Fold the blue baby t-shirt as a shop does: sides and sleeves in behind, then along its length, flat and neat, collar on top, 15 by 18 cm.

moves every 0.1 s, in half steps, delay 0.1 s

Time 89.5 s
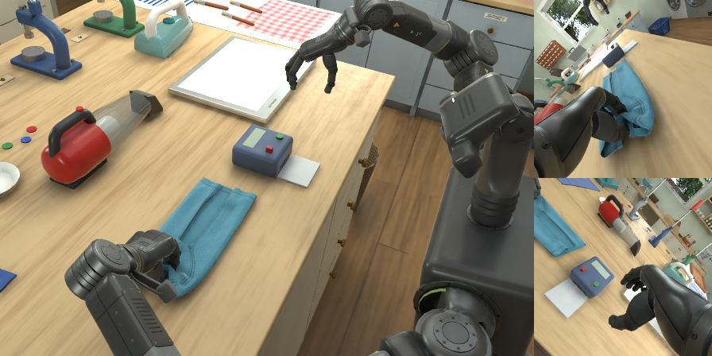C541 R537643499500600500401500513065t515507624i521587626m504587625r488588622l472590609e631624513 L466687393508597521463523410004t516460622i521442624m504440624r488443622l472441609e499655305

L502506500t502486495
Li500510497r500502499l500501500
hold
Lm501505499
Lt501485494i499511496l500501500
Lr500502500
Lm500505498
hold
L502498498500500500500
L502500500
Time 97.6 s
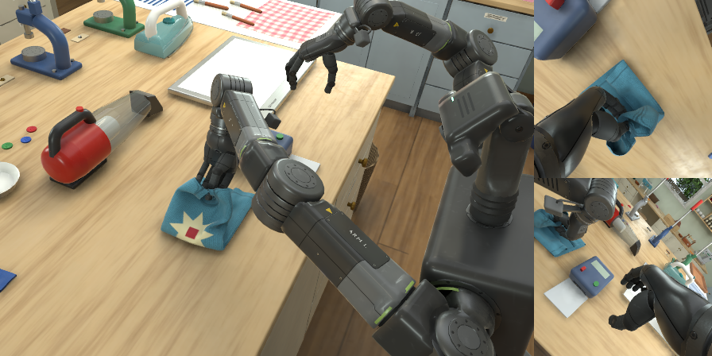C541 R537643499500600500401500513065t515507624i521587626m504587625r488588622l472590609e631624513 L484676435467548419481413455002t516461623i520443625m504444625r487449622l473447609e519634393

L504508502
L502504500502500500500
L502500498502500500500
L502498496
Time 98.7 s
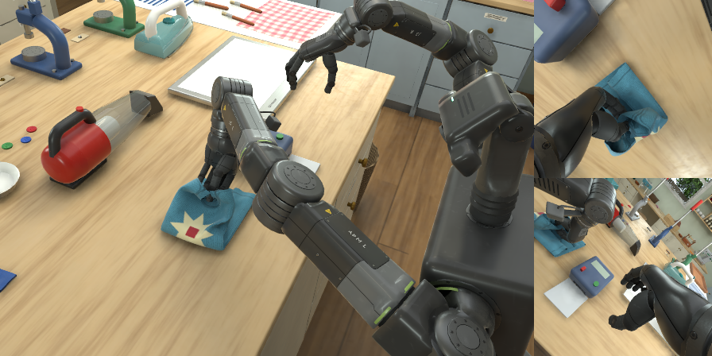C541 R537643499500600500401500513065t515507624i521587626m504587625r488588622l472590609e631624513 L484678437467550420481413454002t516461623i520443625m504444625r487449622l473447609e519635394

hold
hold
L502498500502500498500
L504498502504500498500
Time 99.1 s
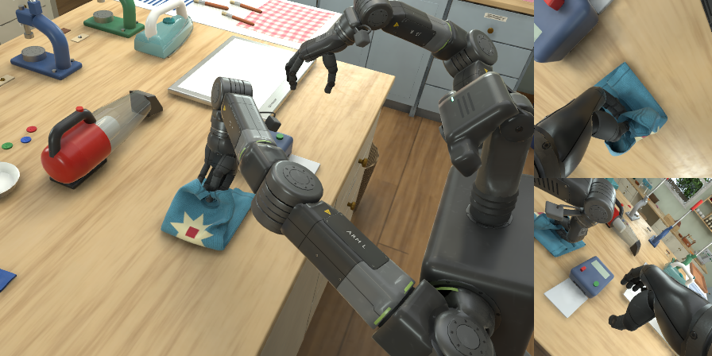C541 R537643499500600500401500513065t515507624i521587626m504587625r488588622l472590609e631624513 L484678437467550420481413454002t516461623i520443625m504444625r487449622l473447609e519635393

L506498504504500498500
L506498506506500498500
L504498506506500498500
L504500504
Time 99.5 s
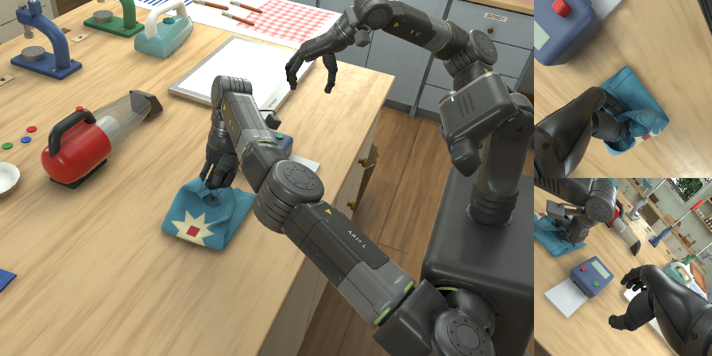C541 R537643499500600500401500513065t515507624i521587626m504587625r488588622l472590609e631624513 L485679438468553422479415451002t516461623i520443625m504444625r487449622l473447609e519635394

L504500500502500500500
L502498498
hold
hold
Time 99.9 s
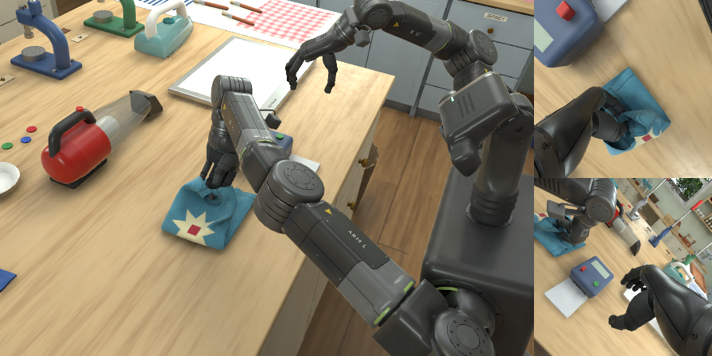C541 R537643499500600500401500513065t515507624i521587626m504587625r488588622l472590609e631624513 L485679439468554422479416450002t516461623i520443625m504444625r487449622l473447609e519635394

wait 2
L502496496502500500500t501484494i500510497m500503499r500498500l499498500
Lt500498498i501499499m500495500r500490500l498490501
L502494496504500498500t499513501i501488500m500488500r500485500l499484501
L504494498506500498500t499517501i501485500m500485500r500481500l501482500
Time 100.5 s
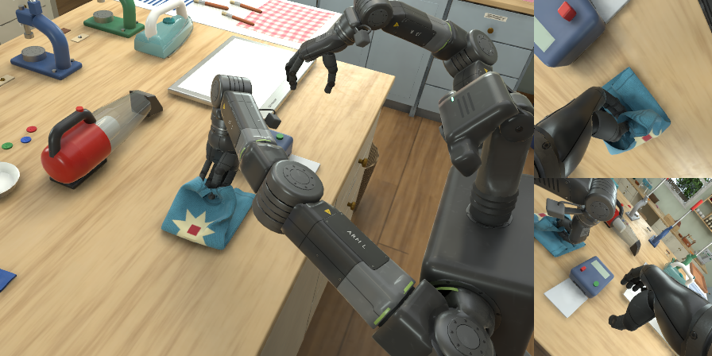C541 R537643499500600500401500513065t515507624i521587626m504587625r488588622l472590609e631624513 L485678439468555423479417449004t516461623i521442625m504441625r487443622l471441610e519634393

L502492498506500498500t499518501i500485500m500488500r501488500
L502492498508500498500t500509500i500493500m500494500r500493500l501493499
L502494498508500498500t500503500i500499500
L502494498508500498500l500499500
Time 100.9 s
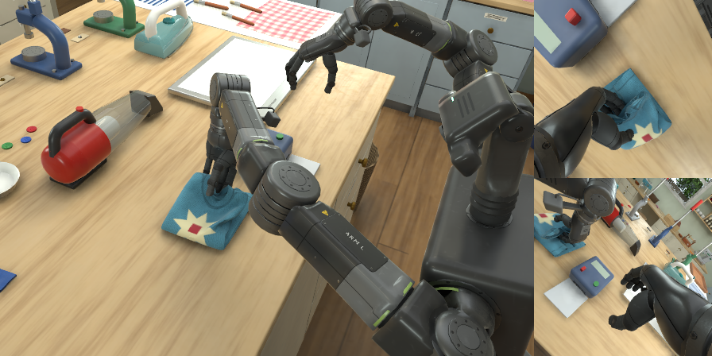C541 R537643499500600500401500513065t515507624i521587626m504587625r488588622l472590609e631624513 L485677439469559426477420445036t515479624i521427625m504428625r487428622l472426609e518633392

L504494500508500496500
L504494502510500495500
L506496506510500495500
L507496510512500495500
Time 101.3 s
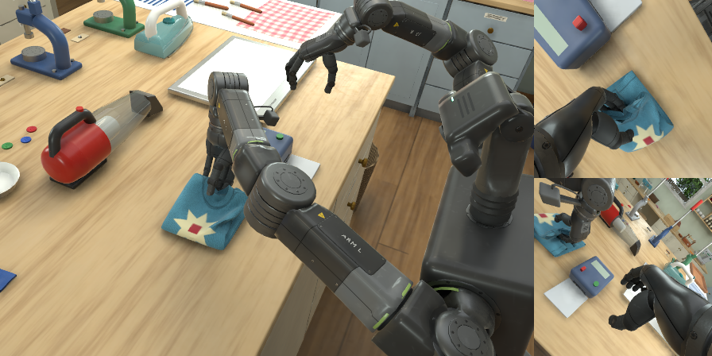C541 R537643499500600500401500513065t515507624i521587626m504587625r488588622l472590609e631624513 L486677440471564429475424441035t515479624i521428625m504428625r487428622l472425609e516633389

L509496512512500495500
L507494512512500495500
L509494512514500495500
L507496514514500495500
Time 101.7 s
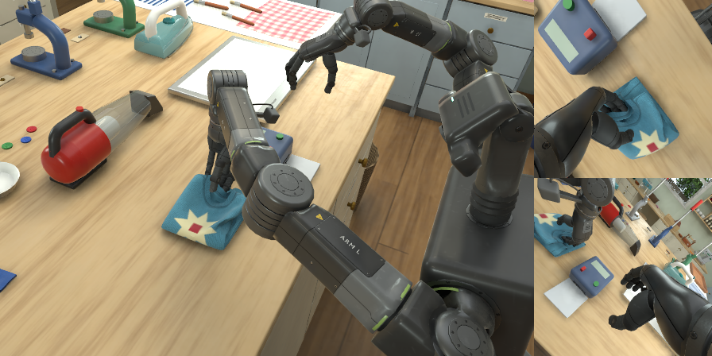C541 R537643499500600500401500513065t515507624i521587626m504587625r488588622l472590609e631624513 L487677444473571435472430434035t515479624i521428625m504428625r487428622l472425609e515632388

L507496514512500495500
L509494516512500495500
L511492515514500495500
L511492515514500495500
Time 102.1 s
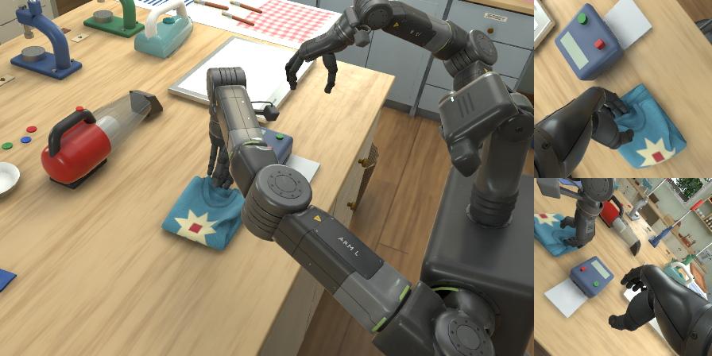C541 R537643499500600500401500513065t515507624i521587626m504587625r488588622l472590609e631624513 L489676448476577441470437429035t515479624i521428625m504428625r487428622l472425609e514632387

L511492517514500493500
L509492517514500493500
L509492516516500495500
L507490510516500495500
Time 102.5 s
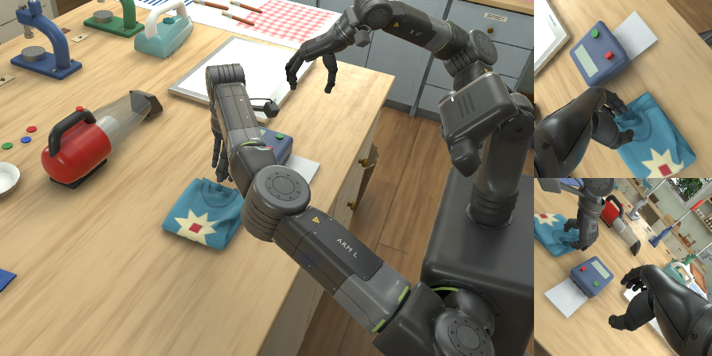C541 R537643499500600500401500513065t515507624i521587626m504587625r488588622l472590609e631624513 L491675452479584449468445423035t515479624i521428625m504428625r487428622l472425609e514632387

L506486508516500493500
L504480506518500493500
L504472506520500493500
L504466502519500491500
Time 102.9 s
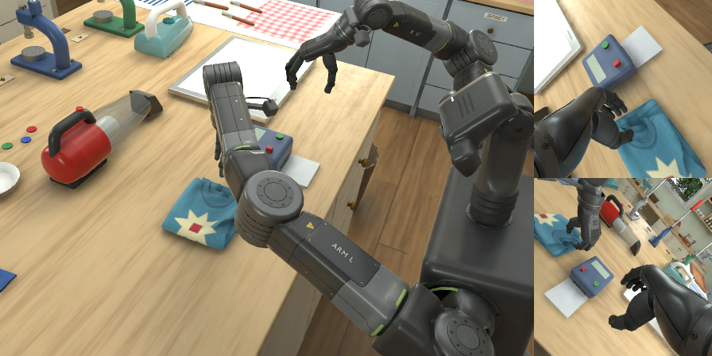C541 R537643499500600500401500513065t515507624i521587626m504587625r488588622l472590609e631624513 L492672455483590460465457417035t515479624i521428625m504428625r487428622l472425609e511632384

L504462504521500491500
L504462502521500491500
L502466502518500493500e493490478
L502470500516500493500
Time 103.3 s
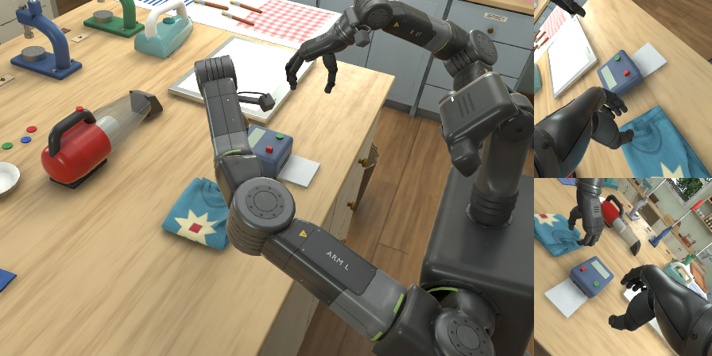C541 R537643499500600500401500513065t515507624i521587626m504587625r488588622l472590609e631624513 L492665457489596474463472412035t515479624i521428625m504428625r487428622l472425609e508631378

L502474500512500495500
L502482498508500496500
L502490498
hold
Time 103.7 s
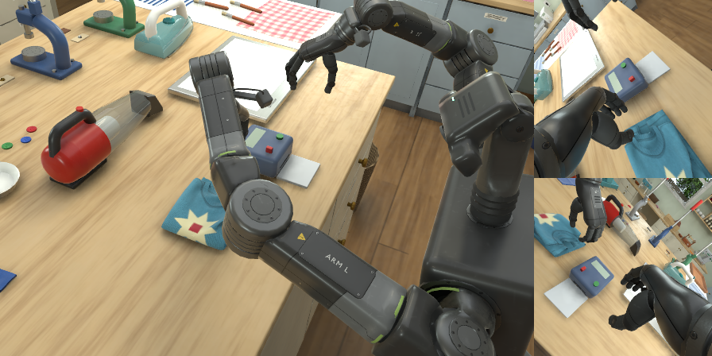C541 R537643499500600500401500513065t515507624i521587626m504587625r488588622l472590609e631624513 L493661457492598480462479410035t515479624i521428625m504428625r487428622l472425609e506630375

hold
Lt504498501i500496501
Lt528485498i501476500m500487503r500495501l500499500
Lt548465486i503454491m500461502r499481502l497492499
Lt548446469i504443479m500441493r497451493l494479495
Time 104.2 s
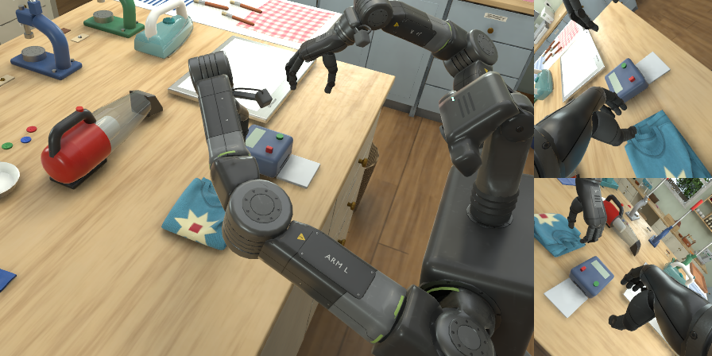C541 R537643499500600500401500513065t515507624i521587626m504587625r488588622l472590609e631624513 L493661457493598480462479410039t531472625i522415626m504421627r487425623l472425609e506630375

Lt523437457i504455476m500438479r496438478l490464486
Lt496448461m500461480r497449475l492465482
Li501490492r498474481l494473481
Lt490489492i501493493m500490491r499491491
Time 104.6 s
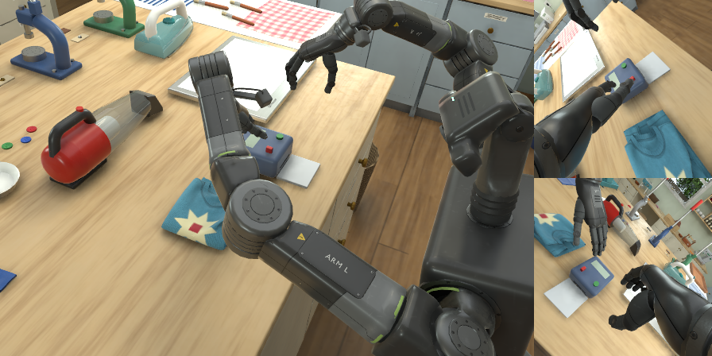C541 R537643499500600500401500513065t515507624i521587626m504587625r488588622l472590609e631624513 L493661457493598480462479410030t565404579i526362602m504355610r483360603l462387595e506630375

Lt494496499m500493493l498493493
L502498494502500500500i500499498
L501500490504500500500i500501500
L499502484506500498500t499499499m500501500
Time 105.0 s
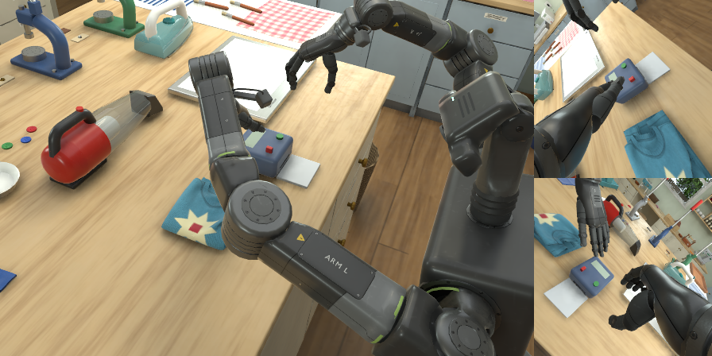C541 R537643499500600500401500513065t515507624i521587626m504587625r488588622l472590609e631624513 L493661457493598481462480410028t556397576i526359600m504349605r482355598l460377585e506630375

L497506476510500495500i501497496m500501500
L496510468514500495500m500497496
L496512462516500493500
L497516456520500493500i500496495
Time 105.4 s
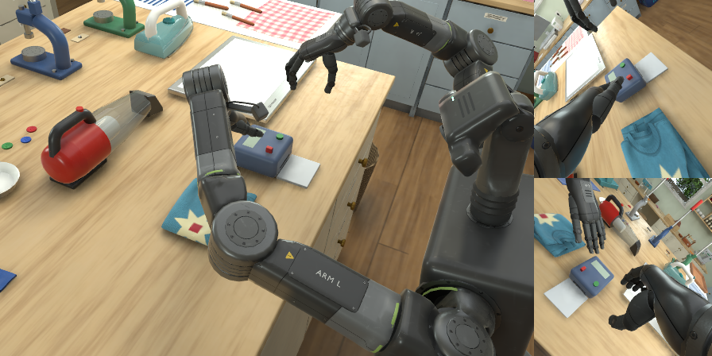C541 R537643499500600500401500513065t515507624i521587626m504587625r488588622l472590609e631624513 L492663453495599489462488408025t556396575i527360601m504352608r482355597l460377585e501633367

L497520454521500491500
L497524452523500491500
L497528450523500489500e479550419
L499532450525500488500i500501500e485554417
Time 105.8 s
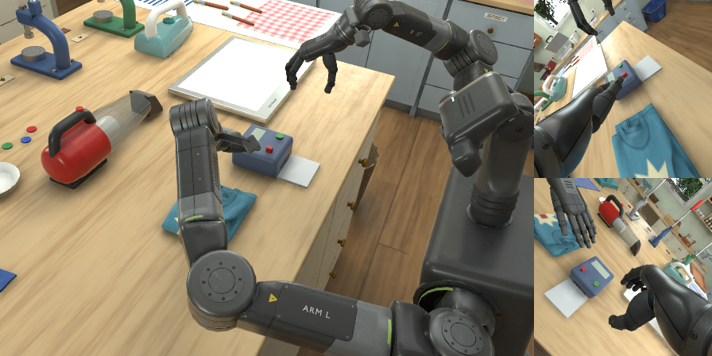C541 R537643499500600500401500513065t515507624i521587626m504587625r488588622l472590609e631624513 L491668444501600504462504408026t556396575i526359600m504350607r482355597l460377585e495642351

L499536452525500488500i500497496e493558420
L501538454525500488500
L503538456525500488500
L504542460525500488500
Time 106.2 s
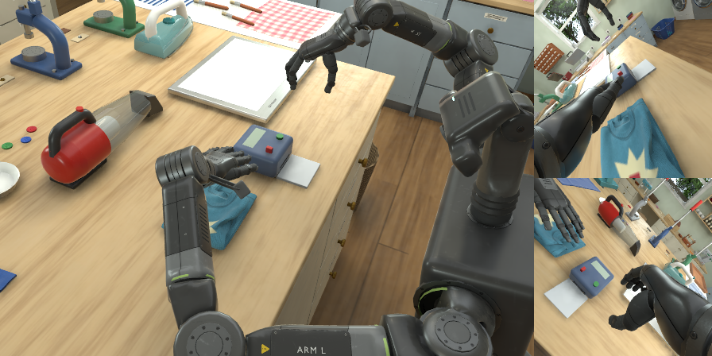C541 R537643499500600500401500513065t515507624i521587626m504587625r488588622l472590609e632624513 L492675436509597522463524410026t556396575i526360601m504350607r482355597l460377585e493653334

L502542466523500491500i500501500
L502542470521500491500i501497496
L504538474519500491500i501497496
L505534476518500493500
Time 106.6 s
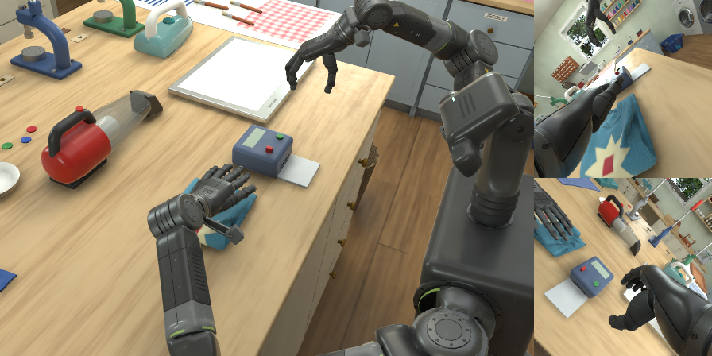C541 R537643499500600500401500513065t515507624i521587626m504587625r488588622l472590609e632624513 L492683430514592536465539415025t556396575i526361603m504350607r482355597l460377585e496666322

L505530480516500495500
L505524486512500495500
L504516492508502496500
L502508496504502498500
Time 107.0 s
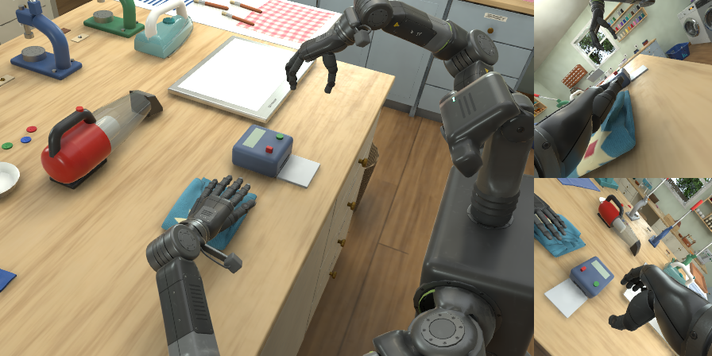C541 R537643499500600500401500513065t515507624i521587626m504587625r488588622l472590609e632624513 L493690427519586547467551420026t556396575i527360601m504350607r482355597l460377585e499675315

hold
hold
hold
hold
Le496492496
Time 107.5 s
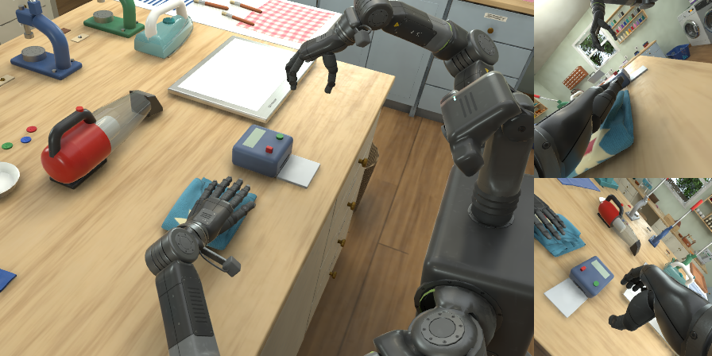C541 R537643499500600500401500513065t515507624i521587626m504587625r488588622l472590609e631624513 L493690426519586548467551421026t556396575i527360601m504350607r482355597l460377585e500676315

Le491472490
Le489452487
Le491444488
Le491444490
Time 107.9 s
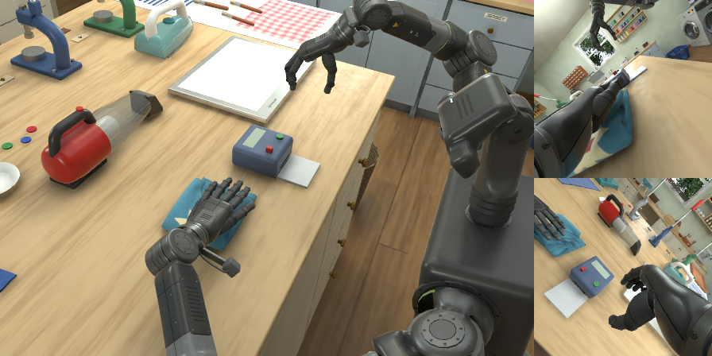C541 R537643499500600500401500513065t515507624i521587626m504587625r488588622l472590609e631624514 L493691426520586548467552421026t556396575i527360601m504350607r482355597l460377585e499671313

L502498496e492444494
Le494446496
Le494448500
Le494448504
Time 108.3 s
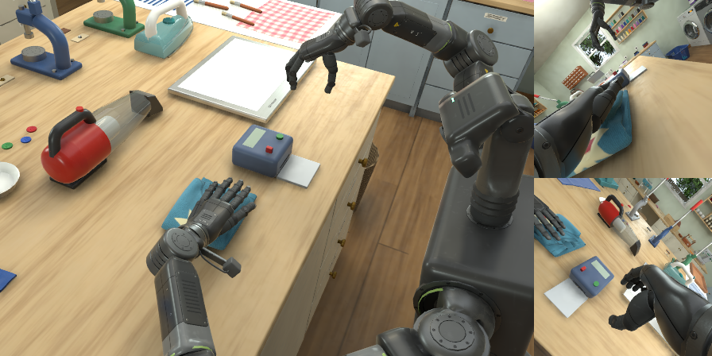C541 R537643499500600500401500513065t515507624i521587626m504587625r488588622l472590609e631624513 L493691426520586548467552421026t556396575i527360601m504350607r482355597l460377585e497660312

Le496450506
Le498450508
Le498458508
hold
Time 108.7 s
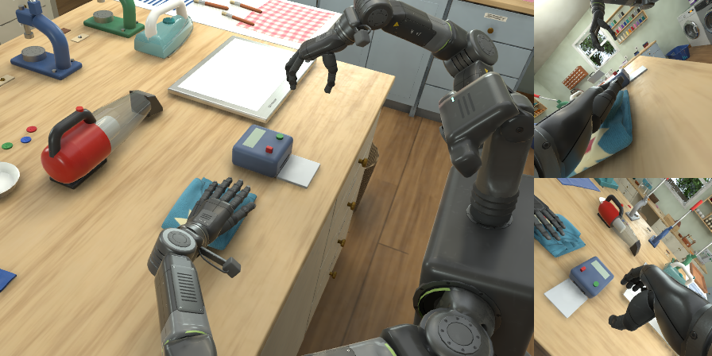C541 R537643499500600500401500513065t515507624i521587626m504587625r488588622l472590609e632624513 L493691426519586548467552421026t556396575i527360601m504350607r482355597l460377585e496649313

hold
hold
hold
L502498498
L502504498
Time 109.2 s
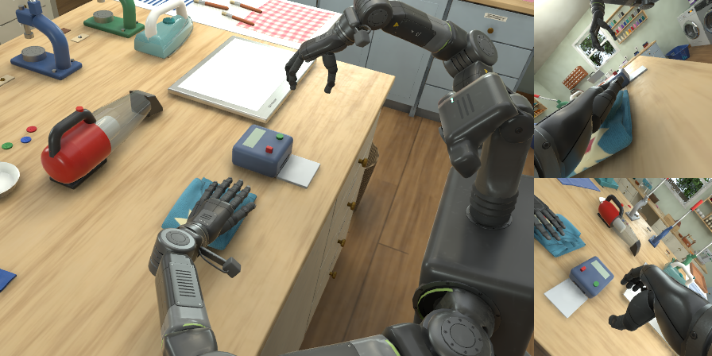C541 R537643499500600500401500513065t515507624i521587626m504587625r488588622l472590609e631624513 L493691426519586548467551421026t556396575i527360601m504350607r482355597l460377585e496646313

L500508498
L500510498
L502510500
L502510500
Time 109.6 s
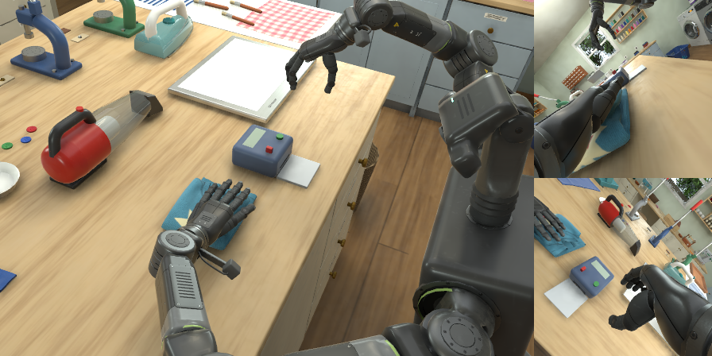C541 R537643499500600500401500513065t515507624i521587626m504587625r488588622l472590609e631624513 L493692426520586548467551421026t556396575i527360601m504350607r482355597l460377585e496647314

L502510498e500520500
L502510498
L500510498
L500504498
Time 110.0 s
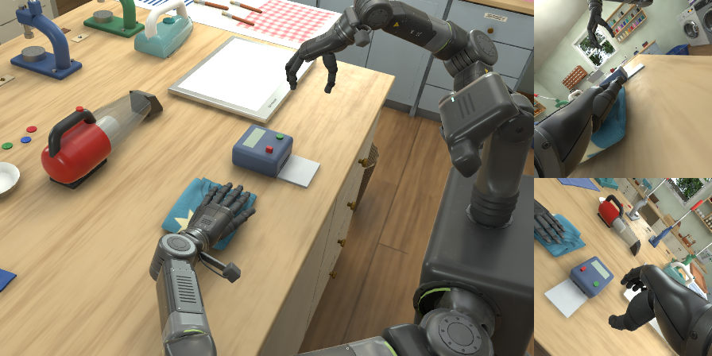C541 R537643499500600500401500513065t515507624i521587626m504587625r488588622l472590609e631624513 L493695426520586548467551421026t556396575i527360601m504350607r482355597l460377585e496650314

hold
hold
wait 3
L500498500
hold
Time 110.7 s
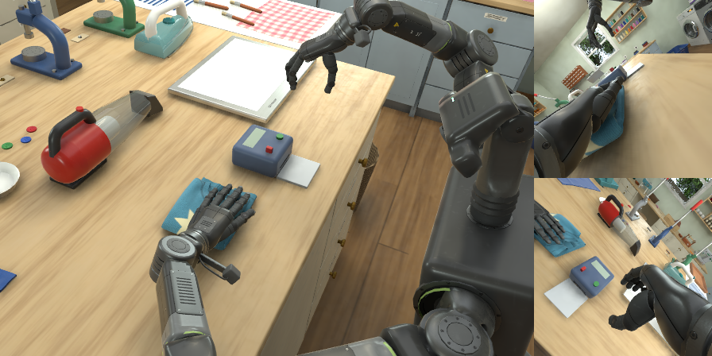C541 R537643499500600500401500513065t515507624i521587626m504587625r488588622l472590609e631624513 L493696426519586548467551421026t556396575i527360601m504350607r482355597l460377585e496651314

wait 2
L502500498
L502502498
L502504498e500518500
L502504498e502522496
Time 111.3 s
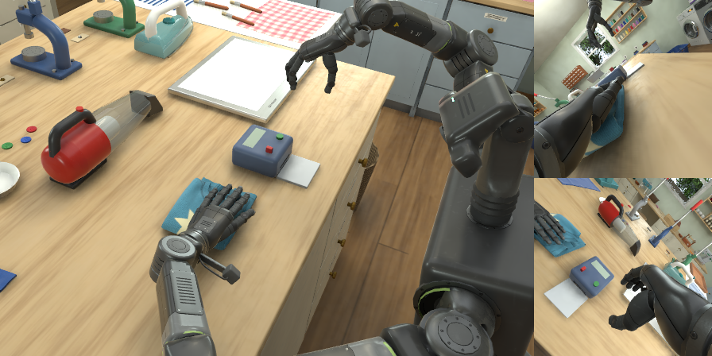C541 R537643499500600500401500513065t515507624i521587626m504587625r488588622l472590609e631624513 L493696427520586548467551421026t556396575i527360601m504350607r482355597l460377585e496651314

L500504498
L500504500
L502506500e500516502
L502506498e502520498
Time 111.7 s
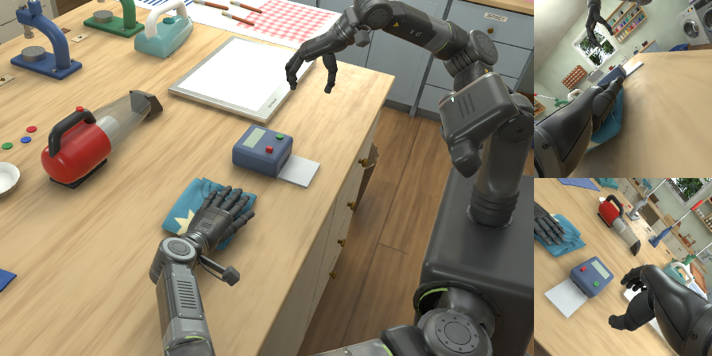C541 R537643499500600500401500513065t515507624i521587626m504587625r488588622l472590609e631624513 L493697427519586548467551421026t556396575i527360601m504350607r482355597l460377585e496654314

L500504498e502518498
L500504498e502514500
L502504498e502514500
L502506498e502514500
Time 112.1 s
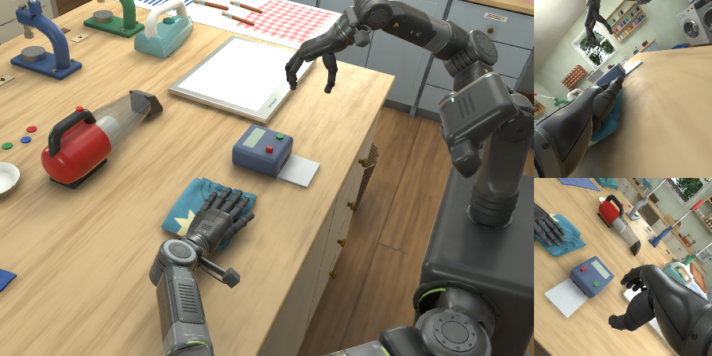C541 R537643499500600500401500513065t515507624i521587626m504587625r488588622l472590609e631624513 L493699427520586548467551421026t556396575i527360601m504350607r482355597l460377585e496658313

L502506498e502516500
L500506498e502516500
L500504498e502514500
L502504500e502514500
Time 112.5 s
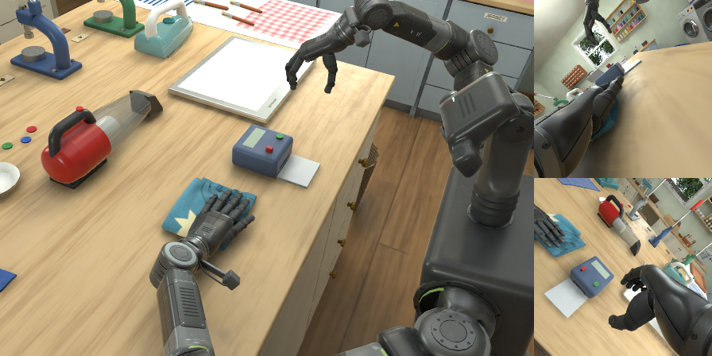C541 R537643499500600500401500513065t515507624i521587626m504587625r488588622l472590609e632624513 L493700427520586548467551421026t556396575i527359601m504350607r482355597l460377585e497661313

L502506500e502514500
L502506498i500501500e502516500
L500504498i500496495
L502504498t499500500i500496493
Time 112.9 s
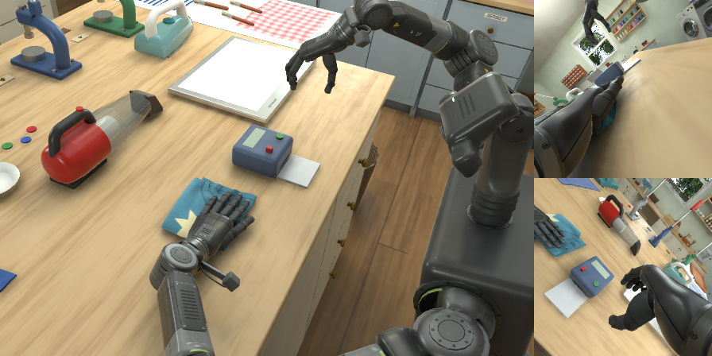C541 R537643499500600500401500513065t515507624i521587626m504587625r488588622l472590609e631624513 L493702427519586548467551421026t556396575i526360601m504350607r482355597l460377585e497664313

Li501494491
Li500499496
Li501498495
hold
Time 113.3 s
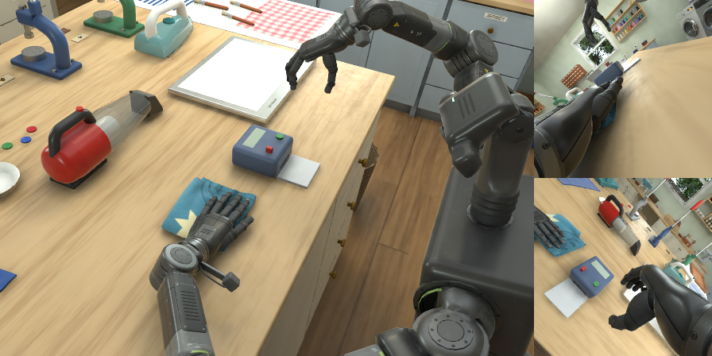C541 R537643499500600500401500513065t515507624i521587626m504587625r488588622l472590609e631624513 L493702427520586547467551421028t555396575i527356597m504350606r482355597l460377585e497664313

L502500498502500500500t501500499i500499499
Li500502503
hold
Lt501500500i500501502
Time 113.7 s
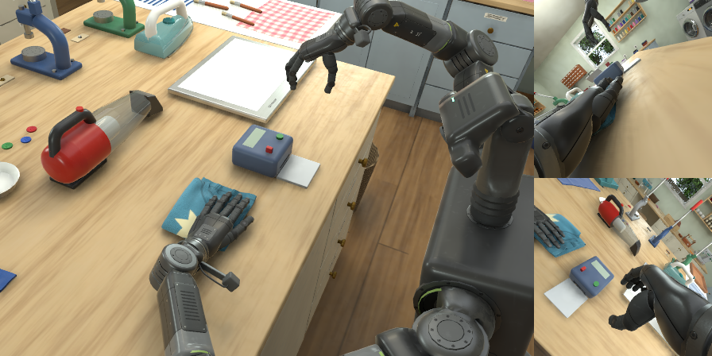C541 R537643499500600500401500513065t515507624i521587626m504587625r488588622l472590609e631624513 L493702427520586548467551421028t555396574i527356595m504350606r482355597l460377585e497664313

L502496498
L502490498e502506498
L502478498500500500500e502504498
L502468496498500500500e500496498
